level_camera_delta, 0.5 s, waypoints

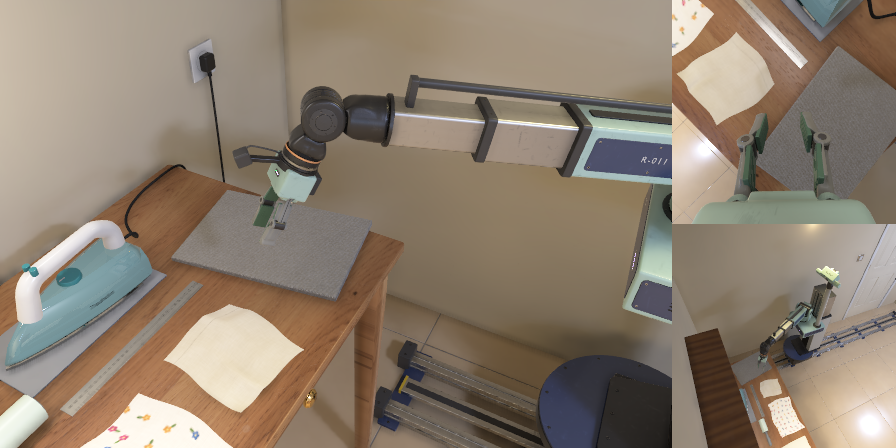R -121 639 781, -44 88 -14, -34 -2 94, 42. Base. Camera 778, 0 63 78, 100 0 0

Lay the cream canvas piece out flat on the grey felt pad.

R441539421496497503500
